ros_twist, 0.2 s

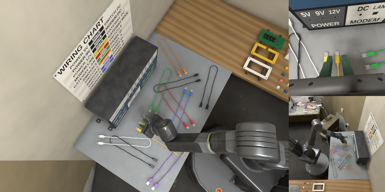R 580 320 818, 50 14 -86, 26 -96 0, 23. Base. Camera 436 434 1878, 23 -20 -95, -68 -73 -1

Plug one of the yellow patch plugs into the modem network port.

twist: {linear: {x: 0.002, y: 0.003, z: -0.047}, angular: {x: -0.02, y: 0.01, z: 0.04}}
gripper: {position: 0.023}
cmd_vel: {linear: {x: 0.000, y: 0.000}, angular: {z: 0.00}}
